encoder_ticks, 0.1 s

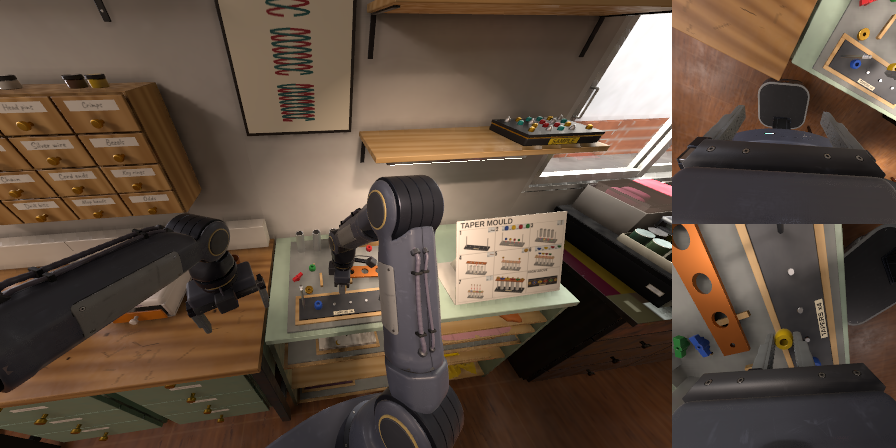R joints -9 34 -26 105 -9 40 119, 448 -288 75, 0 -1 -100, -83 56 -1, 26. L joints -39 23 -1 97 -16 74 44, 377 21 276, 0 0 -100, 0 -100 0, 110. Torso joints 533. Base. Camera 47 -42 738, 68 -37 -63, -48 -88 0
1941,2435,1757,3242,1942,2499,3402,26,1601,2307,2036,3147,1868,2891,2553,110,533,0,0,2048

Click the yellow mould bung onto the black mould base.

1894,2434,1760,3292,1926,2467,3415,15,1601,2306,2036,3148,1868,2890,2553,110,533,0,0,2048
